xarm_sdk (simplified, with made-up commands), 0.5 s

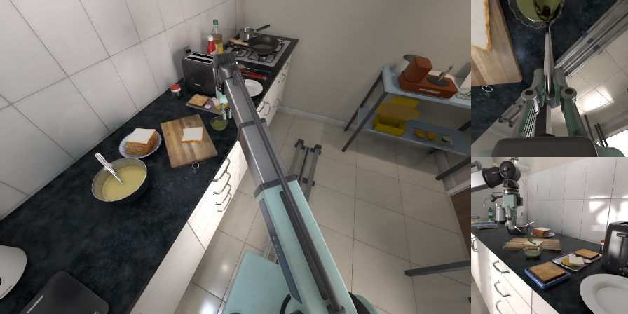R 610 507 151, 1 1 -100, 69 -72 0, 11. Base. Camera 24 201 669, 57 25 -78, 41 -91 0
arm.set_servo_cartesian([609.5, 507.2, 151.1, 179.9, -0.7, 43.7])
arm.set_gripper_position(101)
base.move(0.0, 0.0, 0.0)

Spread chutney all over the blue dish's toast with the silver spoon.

arm.set_servo_cartesian([667.1, 491.8, 195.2, 180.2, 6.4, 11.3])
arm.set_gripper_position(0)
